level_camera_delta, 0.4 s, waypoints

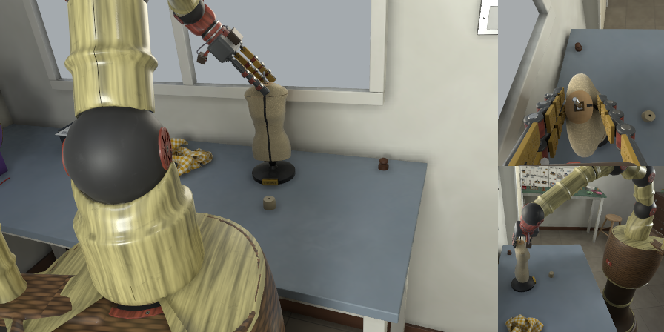R -4 403 1200, 62 78 -4, -21 12 -97, 45. Base. Camera 692, -5 48 88, 99 11 0

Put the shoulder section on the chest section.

R500502500500499501525 B500500500
